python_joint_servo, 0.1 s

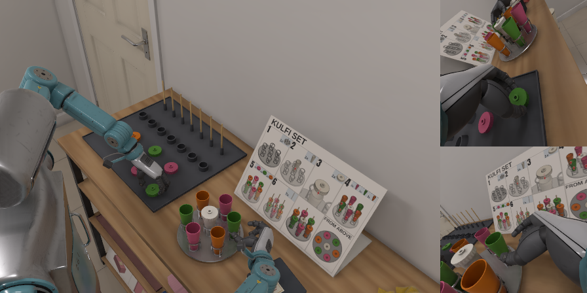R joints 78 18 -105 56 1 29 147, 570 46 87, -34 83 -44, 93 38 0, 29, tips 15 16 124, 15 77 125, 6 43 74. L joints 81 91 -109 125 64 -26 7, 355 336 28, 0 0 -100, -81 59 0, 42, tips 15 -17 125, 22 -74 126, 4 -74 126. Torso joints 338. Base. Camera 275 -646 1083, 23 71 -67, 95 -30 1
right.servo_j([1.369, 0.309, -1.832, 0.983, 0.021, 0.499, 2.563])
right.gripper.move(0.029)
right.move_thumb(0.015, 0.016, 0.124)
right.move_index(0.015, 0.077, 0.125)
right.move_middle(0.006, 0.043, 0.074)
left.servo_j([1.410, 1.583, -1.908, 2.181, 1.121, -0.448, 0.117])
left.gripper.move(0.042)
left.move_thumb(0.015, -0.017, 0.125)
left.move_index(0.022, -0.074, 0.126)
left.move_middle(0.004, -0.074, 0.126)
torso.move(0.338)
base.move(0.000, 0.000, 0.000)

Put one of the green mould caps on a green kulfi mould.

right.servo_j([1.349, 0.285, -1.825, 0.986, 0.021, 0.469, 2.550])
right.move_thumb(0.016, 0.017, 0.124)
right.move_middle(0.006, 0.044, 0.073)
left.servo_j([1.444, 1.630, -1.849, 2.230, 1.219, -0.526, 0.055])
left.gripper.move(0.027)
left.move_thumb(0.016, -0.031, 0.123)
left.move_index(0.021, -0.065, 0.124)
left.move_middle(0.004, -0.069, 0.124)
